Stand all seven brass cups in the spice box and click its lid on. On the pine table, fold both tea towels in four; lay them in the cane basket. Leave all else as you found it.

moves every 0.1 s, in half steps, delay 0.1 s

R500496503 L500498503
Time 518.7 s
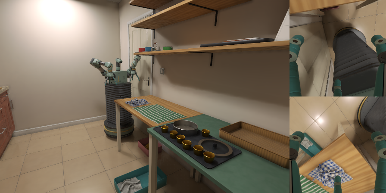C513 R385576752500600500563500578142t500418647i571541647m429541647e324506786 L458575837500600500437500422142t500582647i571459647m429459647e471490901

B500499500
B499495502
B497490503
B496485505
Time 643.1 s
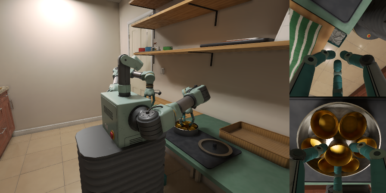C513 R576617521500600500499500400051t500468647i530518647m471517647e571544452 L507590547500600500501500400012t500514647i512493647m488493647e442525573

R500510496
R500510496
R499510497
R499508497
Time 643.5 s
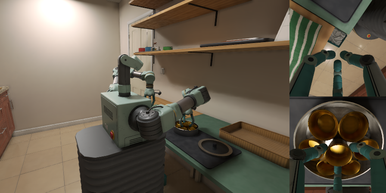C513 R576619521500600500499500400051t500468647i530518647m471517647e571545452 L507590547500600500501500400012t500514647i512493647m488493647e442525573

R499506497
R499504497
R497506497
hold
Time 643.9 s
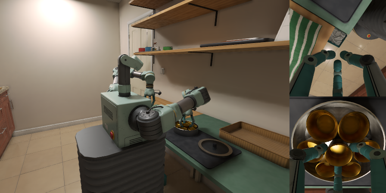C513 R577620521500600500499500400051t500468647i530518647m471517647e571546452 L507590547500600500501500400012t500514647i512493647m488493647e442525573

R497504497
R497496497
hold
hold
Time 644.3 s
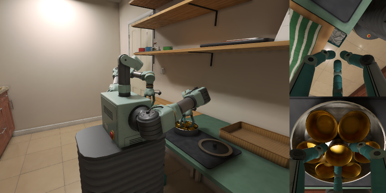C513 R577620521500600500499500400051t500468647i530518647m471517647e571546452 L507590547500600500501500400012t500514647i512493647m488493647e442525573

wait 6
Rt500504499i493496498m505496498
R498496499t500501499i497499499m502499499
R498492499t500499500i501500500m499500500
R497488497t500498500i502501500m498501500
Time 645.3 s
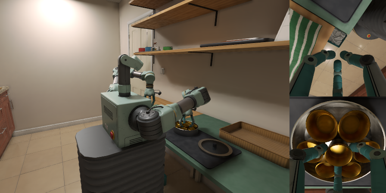C513 R577620521500600500499500400052t500468646i531518647m471518646e571546452 L507590547500600500501500400012t500514647i512493647m488493647e442525573

R497480497t500497500i503502500m497501500
R497470497t500496500i503502500m496502500
R499450497t500496500i503502500
R500436496t500496500m499501500
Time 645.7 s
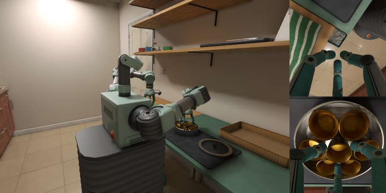C513 R576617521500600500499500400059t500464646i534520647m467519647e571543452 L507590547500600500501500400012t500514647i512493647m488493647e442525573

R500446496t500498500i499500500
Ri499499500m500499500
hold
hold
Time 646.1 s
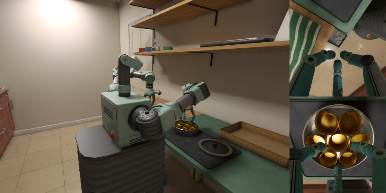C513 R576609521500600500499500400061t500462646i534520647m467520647e570539451 L507590547500600500501500400012t500514647i512493647m488493647e442525573

hold
R503498488t500508500i492496500m507496500
R510498476t500502500i497498499m503499500
R519496460t500505499i492496498m507496498
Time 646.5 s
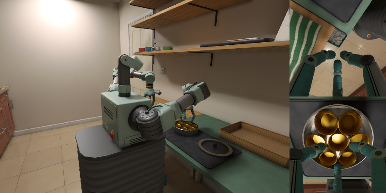C513 R577609520500600500499500400052t500466646i530517647m470517647e571539450 L507590547500600500501500400012t500514647i512493647m488493647e442525573

R527496446t500505500i495497500m504498500
R534496429t500504500i497498500
R538498418t500504501i498499501m502499501
R543498412t500501500i498499500m502499500
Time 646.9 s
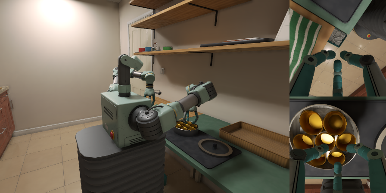C513 R582609510500600500499500400044t500470646i526515646m474515646e577537440 L507590547500600500501500400012t500514647i512493647m488493647e442525573

R544498410t500505499i493496498m506496498
R544498410t500502499i498499499m502499499
R544498410t500505499i495497499m505497499
R544498410t500499501i503502501m498501501
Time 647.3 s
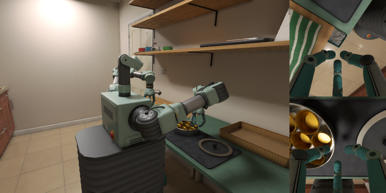C513 R590609494500600500499500400035t500474646i521512645m478513645e583536425 L507590547500600500501500400012t500514647i512493647m488493647e442525573

R544496410t500498501
R544496410
R544498410
R543502412
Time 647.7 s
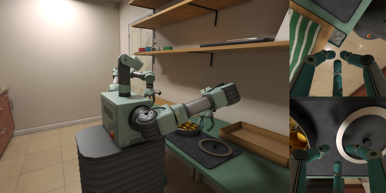C513 R598609479500600500499500400040t500472647i524514646m476514646e587535411 L507590547500600500501500400012t500514647i512493647m488493647e442525573

R542508415
R537522427498500499500
R532534439
R522540457
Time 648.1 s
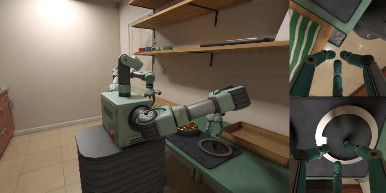C513 R605613466500600500499500400040t500472647i524514646m476514646e588537399 L507590547500600500501500400012t500514647i512493647m488493647e442525573

R515540469
R508534482
R502526490
R499514497
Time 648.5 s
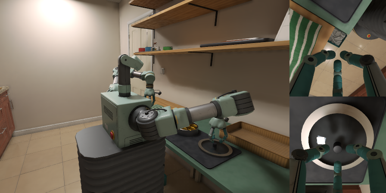C513 R607619462500600500499500400040t500472647i524514646m476514646e589541397 L507590547500600500501500400012t500514647i512493647m488493647e442525573

hold
hold
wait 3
R498504499
R498508499
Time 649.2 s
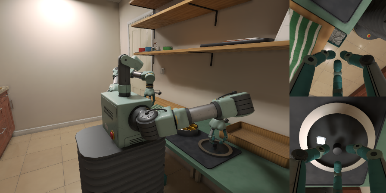C513 R607620462500600500499500400040t500472647i524514646m476514646e590541397 L507590547500600500501500400012t500514647i512493647m488493647e442525573

R498514499
R500516500
R500520500
R498520499502500501500
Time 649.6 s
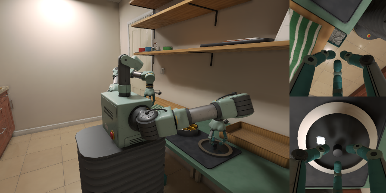C513 R607623463500600499499499400040t500472647i524514646m476514646e590543397 L507590547500600500501500400012t500514647i512493647m488493647e442525573

R498518499
R498512499
R499506497
hold
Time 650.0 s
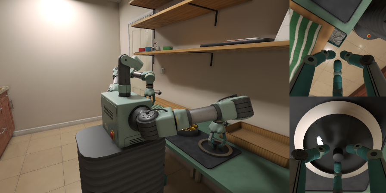C513 R607626463500600500499500400040t500472647i524514646m476514646e590545398 L507590547500600500501500400012t500514647i512493647m488493647e442525573

hold
hold
R498498499t500504500i497498500m503498500
Rt500505500
Rt500505500i497498500m504498500
